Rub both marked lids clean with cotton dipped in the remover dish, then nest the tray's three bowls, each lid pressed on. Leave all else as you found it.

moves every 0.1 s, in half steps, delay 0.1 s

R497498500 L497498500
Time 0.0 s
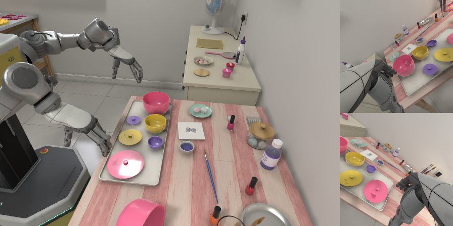C537 R444613358500600500599500487104t509490633i525612635m507613635r489613631e367604300 L452617468500600500401500513104t509510633i525388635m506387635r489387631e416597555

R497498500500496500500
R499498502500490500500
R499498502500484500500 L499498502
R497498500500476500500
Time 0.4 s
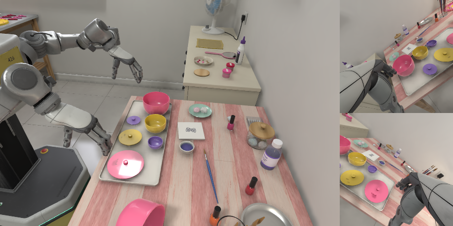C537 R444613358500600500600500492104t509490633i525612635m507613635r489613631e366604300 L452617468500600500401500513104t509510633i525388635m506387635r489387631e416597555

R498498499500470500500
R498498499501468498500
R499498502501466498500
R499498502500464500500
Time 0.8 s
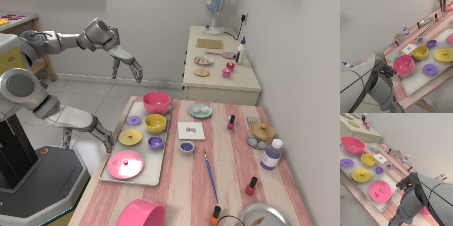C537 R444613358500600500599500514104t509490633i525612635m507613635r489613631e363604298 L452617468500600500401500513104t509510633i525388635m506387635r489387631e416597555

R497498500500462500500
R497498500500464500500
R497498500500464500500
R499498502500464500500
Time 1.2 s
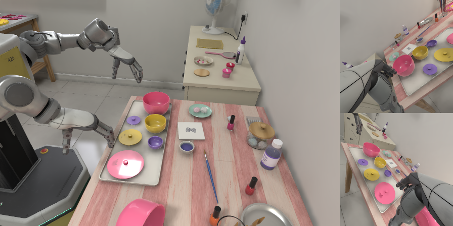C537 R444613358500600500592500540104t509490633i525612635m507613635r489613631e361605297 L452617468500600500401500513104t509510633i525388635m506387635r489387631e416597555

R499498502500464500500
R497498500500464500500
R497496500501464498500
R499498502500466500500
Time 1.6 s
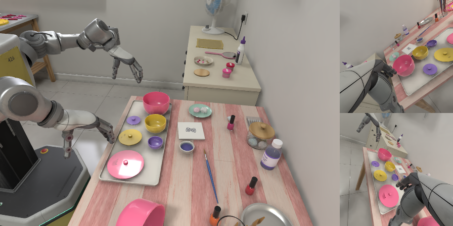C537 R444613358500600500578500563104t509490633i525612635m507613635r489613631e362605298 L452617468500600500401500513104t509510633i525388635m506387635r489387631e416597555

R499498502500468500500
R499498502500474500500
R497496500500480500500
R497498500500486500500
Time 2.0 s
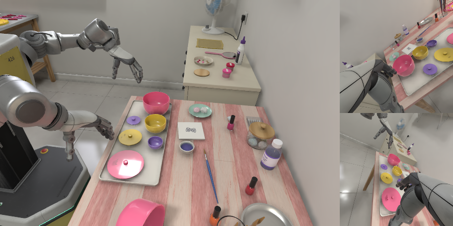C537 R444613358500600500562500578104t509490633i525612635m507613635r489613631e364606299 L452617468500600500401500513104t509510633i525388635m506387635r489387631e416597555

R499498502500492500500
hold
hold
hold
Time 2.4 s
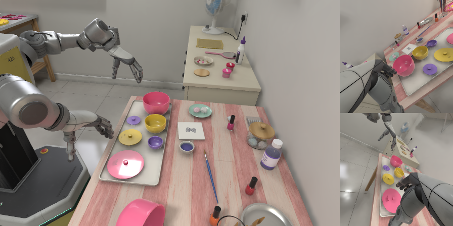C537 R444613358500600500558500581104t509490633i525612635m507613635r489613631e365606299 L452617468500600500401500513104t509510633i525388635m506387635r489387631e416597555

hold
R497498500
R496498502
R496496502
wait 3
B504500495
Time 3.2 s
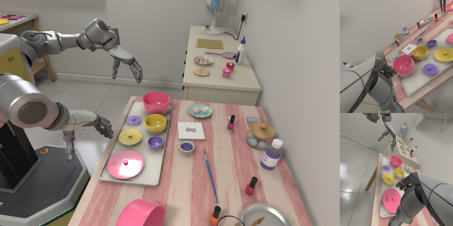C537 R444613358500600500558500581104t509490633i525612635m507613635r489613631e365606299 L452617468500600500401500513104t509510633i525388635m506387635r489387631e416597555

B515499482
B527498469
B532497463
B528497469
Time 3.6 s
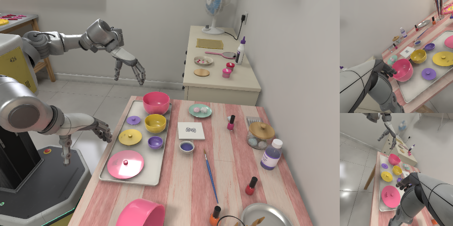C537 R444612351500600500562500578104t509490633i525612635m507613635r489613631e364606296 L458617461500600500402500517104t509510633i525388635m506387635r489387631e426597549

B515499482
hold
hold
hold
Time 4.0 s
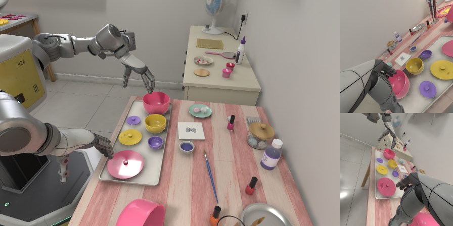C537 R447614340500600501567500575104t509490633i525612635m507613635r489613631e361606291 L468618449499600501403499523104t509510633i525388635m506387635r489387631e440597540

hold
R504504498
hold
hold
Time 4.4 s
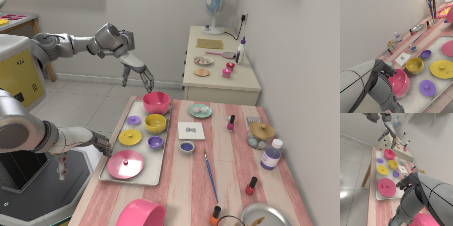C537 R446613341500600500566500575104t509490633i525612635m507613635r489613631e362606291 L467617450500600500403500523104t509510633i525388635m506387635r489387631e439597540

hold
hold
hold
hold
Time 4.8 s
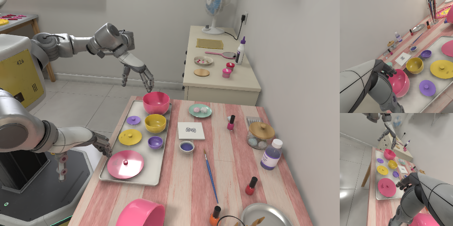C537 R446613341500600500566500575104t509490633i525612635m507613635r489613631e361606291 L466617450500600500403500523104t509510633i525388635m506387635r489387631e439597540

Lr499517501
Lr499546491
Li501500500r500565460
Lr501548443
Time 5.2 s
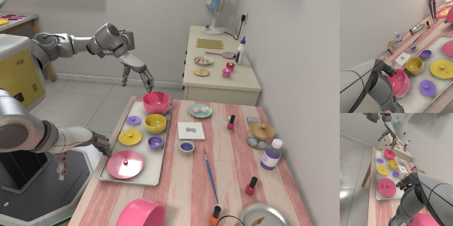C537 R446613341500600500566500575104t509490633i525612635m507613635r489613631e361606291 L466617450500600500403500523104t509510633i525388635m506387635r488409631e439597540

Lr502520454
hold
Lr500500494
hold
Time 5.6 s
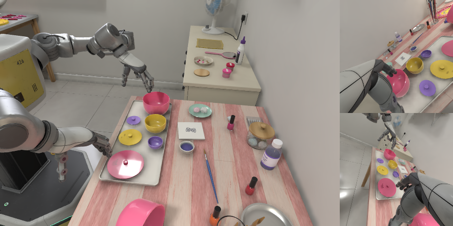C537 R446613341500600500566500575104t509490633i525612635m507613635r489613631e361606291 L466617450500600500403500523104t509510633i526388635m506387635r489457574e439597540

Rt501508502i500505498m500502500
Rt505535505i501516493m500511498r499506498 Lr500500499
Rt512572497i503530482m499534490r498513496
Rt518595473i504535474m498545480r495531484
Rt516577466i503523480m498531483r494529484
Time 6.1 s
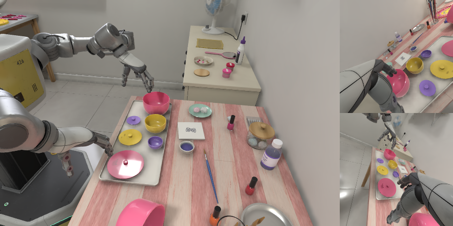C537 R446613341500600500566500575087t514525638i526629627m506628633r488620629e361606291 L466617450500600500403500523104t509510633i526388635m506387635r489457571e439597540

Ri501513488m499515488r495525482
Ri500505494m500508492r498509492
Rt502506493i501502498m500501499r499502498
Rt500499499i502491508m500465521r501478514
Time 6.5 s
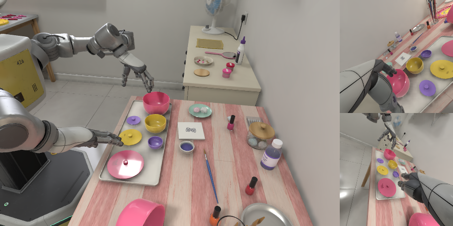C537 R446613341500600500566500575040t529601605i528651610m505662614r482652610e361606291 L466617450500600500403500523104t509510633i526388635m506387635r489457571e439597540

Rt499491500i503482514m500404514r504428518
Rt498486499i503479515m501388466r507395480
Rt498487500i501479513m501426435r506417444
Rt498490500i500485508m501477446r503465439
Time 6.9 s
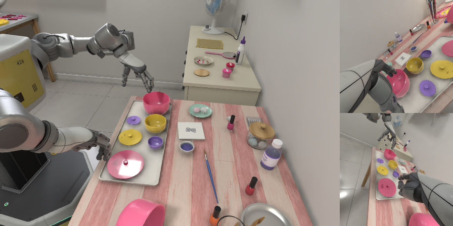C537 R446613341500600500566500575000t529596602i531634623m505566624r486576625e361606291 L466617450500600500403500523104t509510633i526388635m506387635r489457571e439597540

hold
Rt500498498
Rt500499500r500500497 Lt500497501i500502501m500501500
R497496500500498500500m500500498 L508500503500504500500t501494501i500505501m500505500
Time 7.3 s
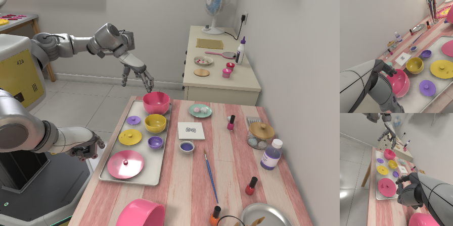C537 R446613341500600500566500575000t527586602i531619631m506544571r489541565e361606291 L466617450500600500403500523104t509510633i526388635m506387635r489457571e439597540

R497494498500494500500t500499501 L520502502500510500500t501491500i500508500m500508500
R497492493500490500500 L534504504500516500500t502490500i500508499m500510500
R497490490500486500500 L545508505498520499500t502491500i500505499m500510500
R497490490500484500500 L557510506498526499500t502490500i500506499m500511500
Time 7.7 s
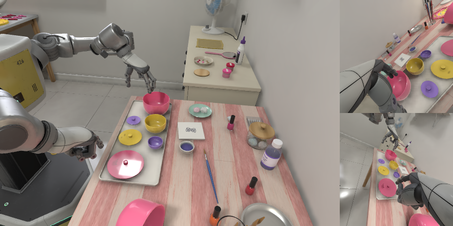C537 R446612340500600500563500577000t527586602i531619631m506544571r489540564e362605291 L471618450500600501404499530088t510500634i526398636m506395635r489457571e439598541

R495488489500482500500 L564510506498530499500t502490500i500508500m500511500
R494486488500478500500 L570510508500532500500t502489500i500510500m500511500
R493484485500476500500 L573512507498532499500t502490500i500510500m500510500
R494484484500476500500 L573510507498534499500t502490500i500510500m500510500
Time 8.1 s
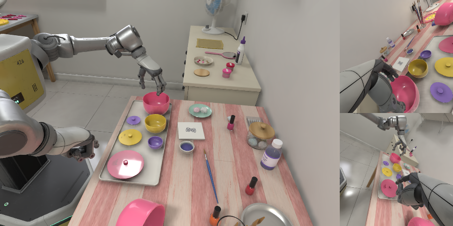C537 R445610337500600500552500585000t527585602i531619631m506544571r489540564e363604292 L484620451499600501413499549064t512488634i526407635m506409635r489457571e437600543

R497486483498476499500 L573510507500534497500t501492500i500511500m500505500
R494486484498476499500 L574510506500534497500t500498500i500505500m500505500
R494486484499476502500 L573512504498532499500t500498500i500505500m500504500
R494484484499476502500e520478507 L571510506498532499500i500502500m500501500
